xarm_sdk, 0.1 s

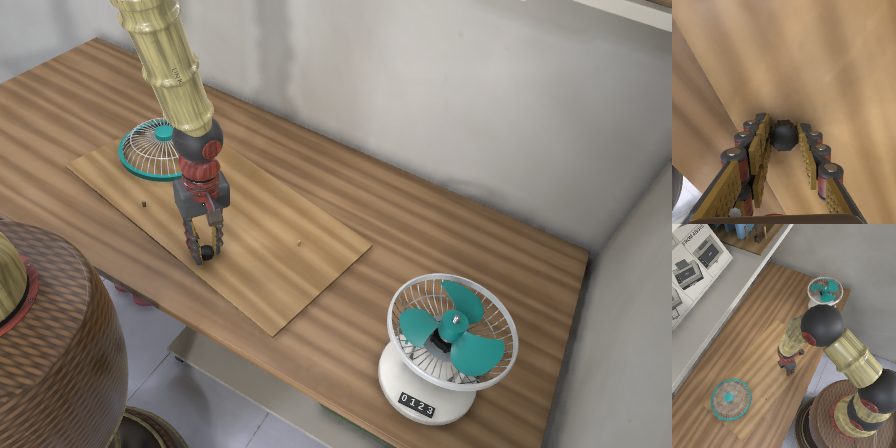R 366 -191 32, -1 0 -100, 70 -71 -1, 28. Camera -257 -541 866, 68 11 -72, 28 -95 12
arm.set_servo_cartesian([366.4, -190.6, 31.6, -179.3, 0.3, 44.7])
arm.set_gripper_position(181)

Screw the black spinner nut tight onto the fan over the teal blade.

arm.set_servo_cartesian([366.2, -190.9, 34.8, -179.3, 0.3, 44.7])
arm.set_gripper_position(127)
